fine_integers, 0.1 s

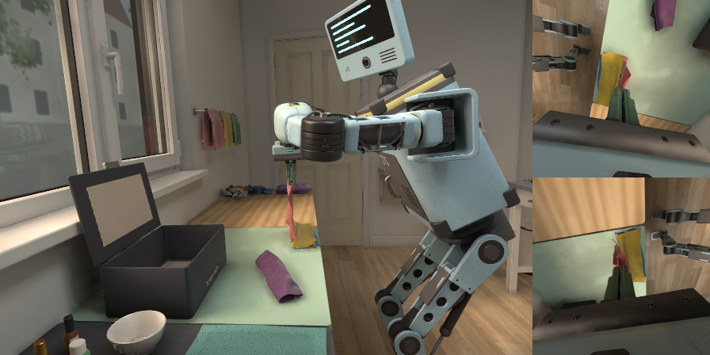R 455 -103 235, -1 8 -100, -100 -8 0, 2. L 444 102 228, 0 -9 -100, 100 7 -1, 2. Base. Camera 396 1146 389, 12 -98 -14, -99 -12 -5
45532,-10315,23463,-22628,20977,1000,190,44425,10192,22831,21054,22489,-1018,244,0,0,0

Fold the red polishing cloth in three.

44536,-10390,22264,-22649,20964,1010,0,43328,10111,21631,21040,22498,-1023,0,1,15,0
